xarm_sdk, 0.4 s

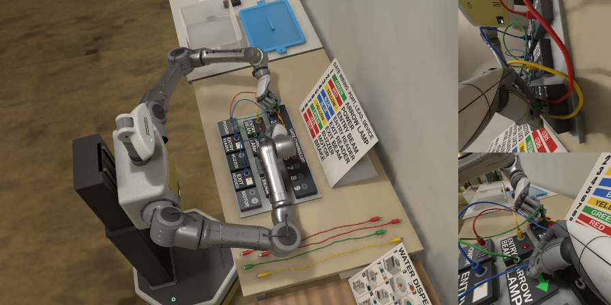R 510 168 878, -50 40 -77, 65 76 -3, 0, tips 19 46 122, 20 56 124, 7 49 67, -11 47 60. L 601 288 886, 53 -58 -61, 70 71 -6, 0, tips 18 -39 122, 19 -62 123, 7 -48 68, -11 -47 60. Base. Camera 319 -890 2399, 2 56 -83, 97 -22 -13
right.set_servo_cartesian([510.4, 168.2, 878.1, -178.1, -39.7, 138.2])
right.set_gripper_position(0)
right.move_thumb(19.0, 46.4, 122.3)
right.move_index(19.7, 55.5, 124.0)
right.move_middle(7.2, 48.8, 67.3)
right.move_ring(-10.7, 47.0, 60.1)
left.set_servo_cartesian([601.1, 288.2, 885.7, -174.1, 51.9, 140.1])
left.set_gripper_position(0)
left.move_thumb(17.8, -39.0, 122.2)
left.move_index(18.8, -62.2, 123.4)
left.move_middle(7.2, -48.3, 67.9)
left.move_ring(-10.7, -46.9, 60.5)
base.move(0.0, 0.0, 0.0)

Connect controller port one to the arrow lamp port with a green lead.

right.set_servo_cartesian([510.8, 168.2, 877.7, -178.1, -39.7, 138.2])
right.move_thumb(21.8, 71.0, 108.7)
right.move_index(24.5, 32.1, 106.4)
right.move_middle(7.1, 48.2, 67.6)
right.move_ring(-10.7, 47.1, 60.1)
left.set_servo_cartesian([601.2, 288.1, 890.4, -178.0, 49.4, 137.1])
left.set_gripper_position(1)
left.move_thumb(20.3, -62.6, 111.4)
left.move_index(23.3, -40.3, 110.5)
left.move_middle(7.2, -48.2, 68.0)
base.move(0.2, -0.1, 0.0)
